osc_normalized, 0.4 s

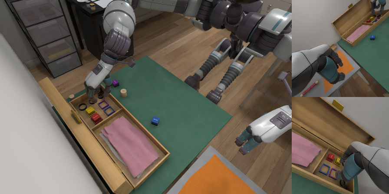R 955 -143 83, 8 -1 -100, 100 -4 8, 19, tips 21 31 153, 23 86 155, 8 54 92. L 715 401 153, -1 0 -100, -98 21 1, 26, tips 21 -35 153, 30 -81 155, 6 -82 155. Base. Camera 1132 334 675, -43 -45 -78, -74 68 2

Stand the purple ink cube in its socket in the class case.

[-0.502, -0.336, -0.004, -0.003, 0.074, -0.047, 0.67, 0.000, 0.000, 0.000, 0.000, 0.000, 0.000, 0.000, 0.000, 0.000, 0.000, 0.000, 0.000, 0.000, 0.000, 0.000, 0.56, 0.000, 0.000, 0.000, 0.000, 0.000, 0.000, 0.000, 0.000, 0.000, 0.000, 0.000, 0.000]
